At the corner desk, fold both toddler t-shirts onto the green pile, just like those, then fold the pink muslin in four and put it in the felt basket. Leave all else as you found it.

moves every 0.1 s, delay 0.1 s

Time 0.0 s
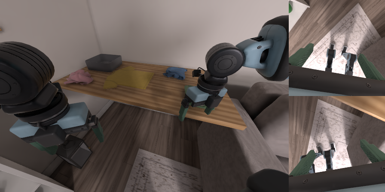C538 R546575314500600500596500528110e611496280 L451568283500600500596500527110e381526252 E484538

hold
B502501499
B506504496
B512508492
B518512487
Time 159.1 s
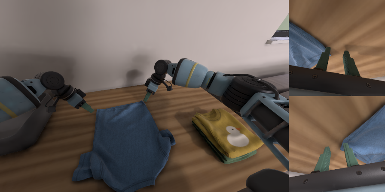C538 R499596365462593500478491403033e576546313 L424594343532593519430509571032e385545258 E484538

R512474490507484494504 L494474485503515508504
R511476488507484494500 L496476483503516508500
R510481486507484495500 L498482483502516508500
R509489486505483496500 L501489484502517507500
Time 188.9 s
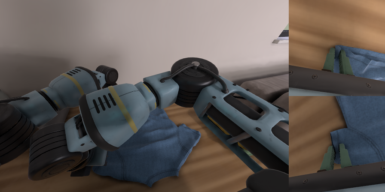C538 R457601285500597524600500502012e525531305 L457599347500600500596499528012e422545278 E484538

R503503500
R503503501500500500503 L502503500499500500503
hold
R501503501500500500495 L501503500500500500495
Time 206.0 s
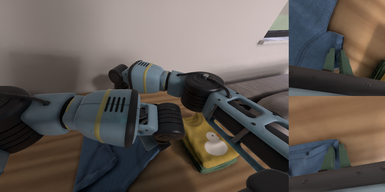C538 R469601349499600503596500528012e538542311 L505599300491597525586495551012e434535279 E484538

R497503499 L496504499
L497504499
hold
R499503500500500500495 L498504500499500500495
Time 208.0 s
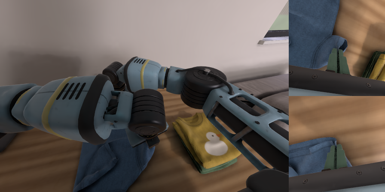C538 R466597348501599511596496527003e536538310 L498587297503597525591487540003e421530276 E484538

R492494497503500500500 L478484493500505497500
R491494497503500500500 L475486492500504497500
R490495497502500499500 L472487491500504497500e466495484
R489496496502500499500 L470490490500505497500
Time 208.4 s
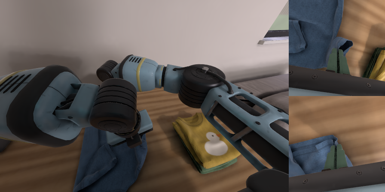C538 R463594347501599516596495527003e534536309 L488580294510596525593482533003e408529272 E484538

R489497496503500499500 L469493490500505496500
R489498496503500499500 L468497490499505496500
R489499497503500499500 L468500490499505497500
R489500497503500500500 L469503490500505497500
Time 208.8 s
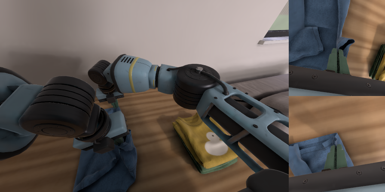C538 R458593345502598519596492527003e529535307 L474577290517596524594477526003e392530263 E484538

R490502497503500500500 L471507490500504497500
R491503497503500499500 L474510491500504497500
R492504497503500499500 L477512493500505497500e475510473
R493504498503500500500 L479513494500505496500e478511473
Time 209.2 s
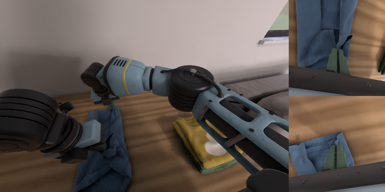C538 R453594344503597525596490527003e524536305 L461581285524595522594472519003e375537248 E484538

R494504498503500500500 L483514494500505496500
R495505499503500499500 L486516495500505497500
R496505499503500499500 L489516497500504497500
R497506499503500499500 L492516498500504497500
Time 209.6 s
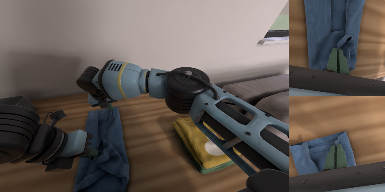C538 R451595343504596528596489526003e523536304 L455587284530593521594467513003e370541240 E484538

R498505499503500499500e498498498 L495515498500505497500
R499504500503501500500 L497513499500505496500
R500503500503500500500 L498511499500504496500
R500503500 L499507500
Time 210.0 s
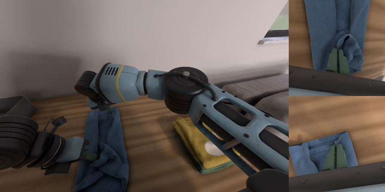C538 R450597343504594533596487525003e521536304 L453593283536591518592462507003e367546235 E484538

L500503500500501500500
L500500500
hold
hold
R498500499500500500510 L498500500500500500510
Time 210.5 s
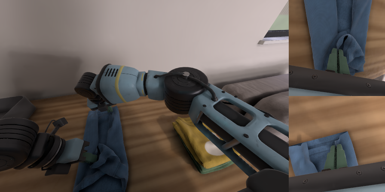C538 R450598343504594533596486526003e522536304 L453594283537591518592462505003e366547234 E484538

R496501499500501500519 L496500499500500500520
R494502498 L494500499
R494501498500500500500 L493500499
R493500498500499501500 L493500499
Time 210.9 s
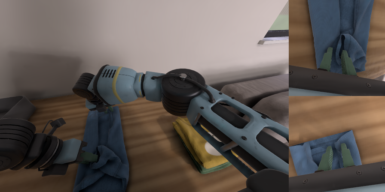C538 R448598342505594533596486525022e520537303 L451594283537591518592462505023e366547232 E484538

R493500498501499502500 L493500498
R492500498501500502500 L492500498
R491500497501500503500 L491500498
R491500497501499503500 L491499498
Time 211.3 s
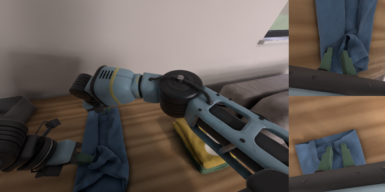C538 R445598341502594534596489525022e518538302 L448594282537591518592462505023e364547229 E484538

R493500498501499503500 L491499498
R494500499501500503500 L492500498
R496499499501499502504 L493500499500501500503
R498498499500495501500 L493498500501504503500
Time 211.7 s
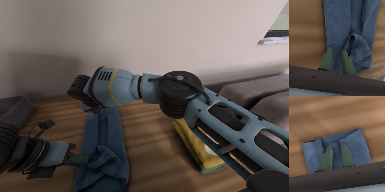C538 R442598341497593536596493526024e518538302 L444594281537591518592462505023e362547225 E484538

R500496500500491499504 L493496501503508506505
R501493500499489498500 L494493502504510507500
R501491500499488499504 L494490503504510507504e502490505
R501488500499488499500 L494487504503510507500
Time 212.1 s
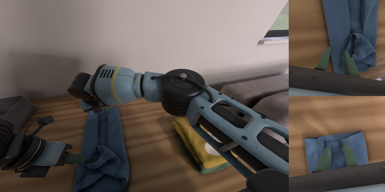C538 R442596340494594534592492539034e519537302 L441591281532593518595469492035e362546225 E484538

R501485500499489498504 L494485506503510507503
R502483500499489498500e504487501 L493483507504509507500
R503483500498489499504e508487502 L494482507504509507505
R504481500498489499500e508491503 L495480507503510507500
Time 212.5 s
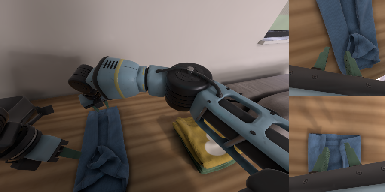C538 R443590340490594532583490554042e522534304 L438585284524595519595480477042e363542227 E484538

R504482500499489498500e507493502 L495481507503509506500
R503488500 L497487505502506504500
R501495500500498500500 L499495502
hold
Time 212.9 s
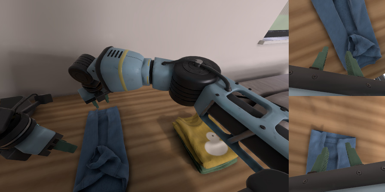C538 R444583340488595529576490564042e525530305 L437578286520596520593488466043e365538230 E484538

hold
hold
R501500501 L501500501 B500501500
R503500502 L502500502 B499503500
R504500503 L504500503 B498505500
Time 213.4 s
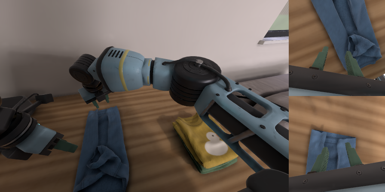C538 R445583341488595529576490564042e526530305 L437578287519596520593488466043e365537231 E484538

R505500504 L506500504 B497507500
R507500506 L508500506 B496508500
R509500507 L509501507 B496510500
R510500507 L510500508 B496511500
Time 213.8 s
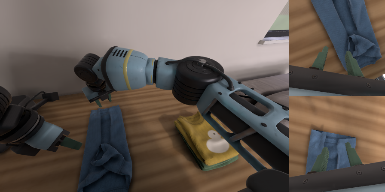C538 R448583343488595529576490564042e528530306 L440578289519596520593488466043e367537235 E484538

R511500508 L510500508 B495513500
R512500510 L511500509 B494514501
R512499510 L512500509 B494514501
R513500509 L513500510 B494514500
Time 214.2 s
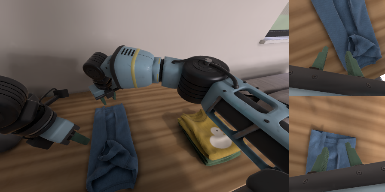C538 R452583347488595529576490564042e533530308 L445578293519596520593488466043e370537240 E484538

R513501510 L513500510e510497514 B494514500
R513500511 L513500510e510494513 B494515500
R512500509 L512500509e509497512 B495514500
R512500509 L512500509 B495514500
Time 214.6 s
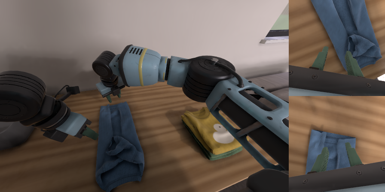C538 R458583351488595529576490564042e537531310 L450578297519596519593488466043e374536246 E484538

R512500509e509496502 L511500509 B495513501
R511500508 L510499508 B495511501
R508499506 L509500506 B496510500
R508501506 L508501506 B496509500
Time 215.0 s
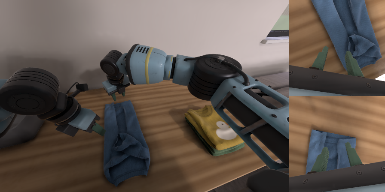C538 R462584354488595529576490564042e541530311 L455579300520596519593488466043e378536251 E484538

R506500505 L506501505 B497507500
R504500503 L504500503 B498505500
L503500502
R501500502 L501500502 B500501500
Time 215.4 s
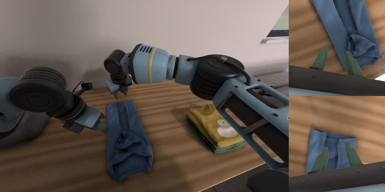C538 R465584356488595529576490564042e543530311 L457579302520596520593488466043e380536253 E484538

hold
R500500500
hold
hold
hold
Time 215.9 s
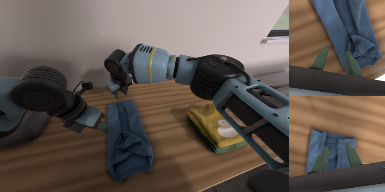C538 R465584356488595529576490564042e543531311 L457579302520596520593488466043e380536253 E484538

R503500502500494499500 L496500512500505502500
R505500503499487498500 L493501525501511503500
R506501504499485498500 L493502529501513504500
R506501504499485498500 L492502528501513504500
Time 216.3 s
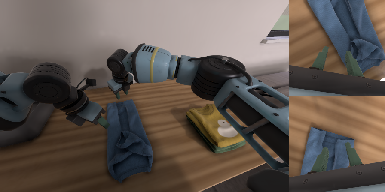C538 R467584358486596526565489575042e544531312 L455579311519597518589491454043e383537256 E484538

R506501503499484497500 L492501527502513504500
R505501503499485497500 L493502527502512504500
R505501504499485498500 L493502526502512504500
R505501504499485498500 L493503525501513504500e512498510
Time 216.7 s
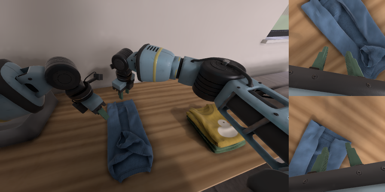C538 R468584359485596522548488587042e546533312 L452580321517597516580496440043e386537260 E484538

R505502504499485498500e501500500 L494503524501513504500e513496510
R504502504499485497500 L494503524502512504500
R503501504499485497500 L494503524502512504500
R502503503499485498500 L494504523501513504500
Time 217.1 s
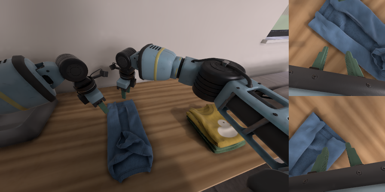C538 R470585361484597516527488596042e546533312 L450581332515598515567501426043e392537264 E484538

R502502503499485498500 L494503522501513504500
R502503503499485498500 L495504521502512504500
R501503503500487498500 L496505521501511503500
R501504504500489498500 L496506520500509503500
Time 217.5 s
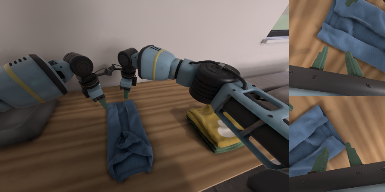C538 R471586362484598511504489599042e544535312 L447583341512598514551506414043e399538268 E484538

R501506504500490498500 L496508519501508503500
R501508503499490499500 L496509519501508502500
R500509503499490499500 L497510518500508502500
R500509504500489498500 L498511518500508503500
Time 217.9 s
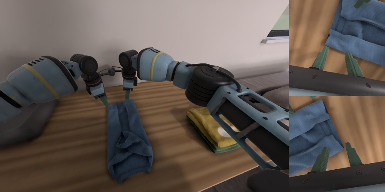C538 R472589364485598508488490599042e541537312 L446586350511599512540507408043e407539273 E484538

R500509504500489498500 L498512517501508503500
R500510503499491499500 L498511516501508502500
R500507502500495500500 L498507510500505501500
R500502501500498500500
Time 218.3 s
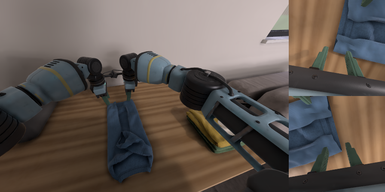C538 R472593365486599505474492596042e537540311 L445591357510599511528508404043e417541276 E484538

hold
hold
R500504500 L500504500500500500500
R501509500499500500503 L501509500499500499500
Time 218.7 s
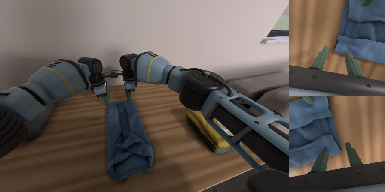C538 R472593365486599505473492596042e536540310 L445591357510599511528508404043e418542277 E484538

R502512500498500500500 L501511500
R501511499498500500500 L501511500499500499503
R501511499498500500500 L501510500498500499500
R501511500498500500500 L502510500
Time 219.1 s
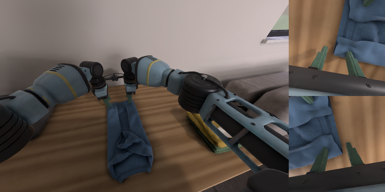C538 R472598365486599502473494596045e536543310 L445597357511599509528506404046e420545277 E484538

R502511500498500500500 L502510501499500499500
R501510499 L501510500498500499500
L500507500
R501506500
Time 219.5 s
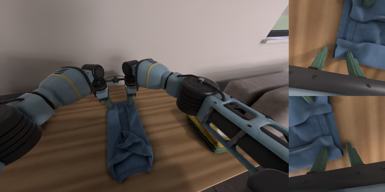C538 R473601365485599500473496596044e535545310 L446599357513599507528503404045e422546278 E484538

hold
hold
R501506498500500500494 L501506498500500500493
R501506496500500500486 L502506496500501500486
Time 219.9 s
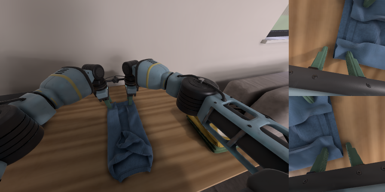C538 R473601365485599500473496596044e535545310 L446599357513599507528503404045e423546278 E484538

R502506495e511499504 L502506495
R502506497500500500492 L501506496501500500492e487499498
R502506496 L501505496
R501505497500500500490 L500506497500500500490
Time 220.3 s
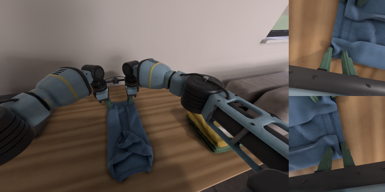C538 R473601363485599499473497596023e538544312 L447599355513599507527504404023e419546277 E484538

R501505496500500500490 L501506496500500500490
R501505497500500500495 L501505497500500500494
R501505497 L501505497
R501505498500500499495 L500505498
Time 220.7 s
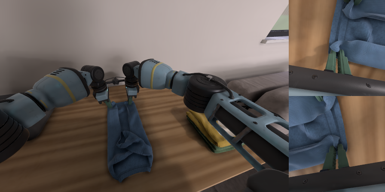C538 R474601361485599500473496596007e541544312 L447599353513599507527504404006e416546277 E484538

L500505498500500500495
hold
hold
hold
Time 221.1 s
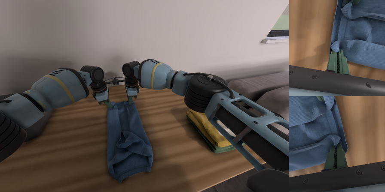C538 R474601361486599500473496596003e542544312 L447599353513599508527504404003e415546276 E484538

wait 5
R501500498500500500500 L501500498500500501500
R502495497501500501500 L501495496501499501500
R502489495502500501500 L502490494502499501500
R503485493503500500500 L503485492502500500500
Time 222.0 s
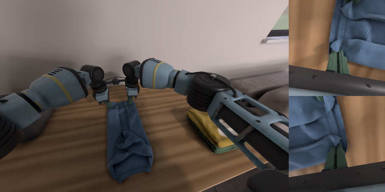C538 R475599359485599501473495596003e544543312 L448598351512599509528505404003e413545275 E484538

R503483491503500500500 L504483490502500500500
R504483490502500501500 L503483488502500500500
R504482489502500501500 L504483487502500501500
R504481487e515486500 L505481486502500501500
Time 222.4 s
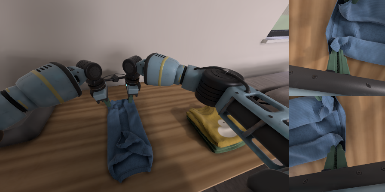C538 R476592355484599505473491596003e550539314 L449590347511599512528509404003e407542273 E484538

R505479484502500500500e515483500 L506479484502500500500
R506476482503500501500 L507477481503500500500
R507474478503500501500 L507474478503500500500
R508472474502500501500 L508472475502500501500e486481489
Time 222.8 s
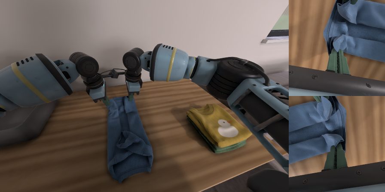C538 R478582348483598509474486596003e558533314 L452581339510598517528514405003e401537270 E484538

R508474473502500500500 L509474474502500501500
R509477473502500500500 L509477474502500500500
R508482475502500501500 L508481475502499500500
R507484477502500501500 L508483476502499500500
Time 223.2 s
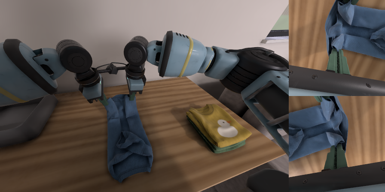C538 R482572337482597513474483595003e566527313 L455570328509597521528518406003e395531265 E484538

R507485477502500500500 L508486477502500501500
R507486477502500500500e510488496 L508486478
R508488477502501501500e512487495 L508487478502500500500
R508490478502501501500 L507489478502500500500
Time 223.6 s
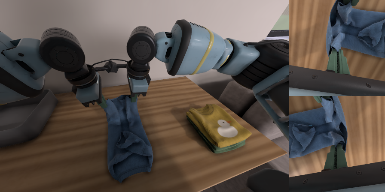C538 R485566327481597516475479594003e571523311 L459564318508597524528521406003e392527263 E484538

R507492478502500500500 L507492478502500501500
R506493480 L507494480e497491495
R504497488501500500500 L505497487501500500500
R501499496
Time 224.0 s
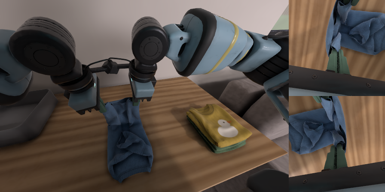C538 R488562317480596519475476594003e575519310 L461560309506596527528524407003e391523260 E484538

R500500500 L500500500
hold
hold
hold
hold
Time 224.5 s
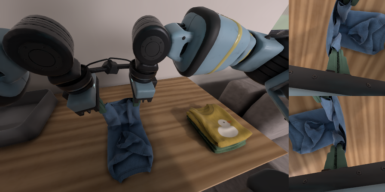C538 R488562317480596519475476594003e575518309 L462560308507596527528524407003e390523260 E484538

hold
B496500500
B483499500
B468498501
B460498501
B463499501
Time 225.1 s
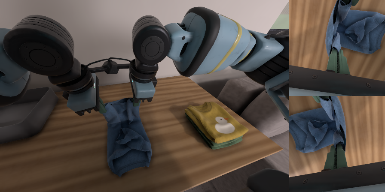C539 R488562317481596519475477594003e576518308 L462560308507596526528523407003e391523259 E484538

B476499500
hold
hold
hold
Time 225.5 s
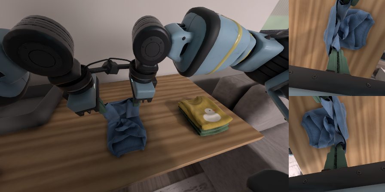C538 R488561317480596520475476594003e575519310 L462560308507596527528525407003e390523260 E484538

hold
hold
hold
hold
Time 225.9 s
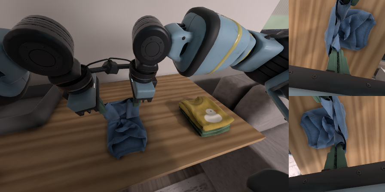C538 R488562317480596519475476594003e575518310 L462560308507596527528524407003e390523260 E484538

hold
R500501499 L500501499
R502508493502500501500 L502508493502500500500
R504516487504500501500 L505515486504500501500
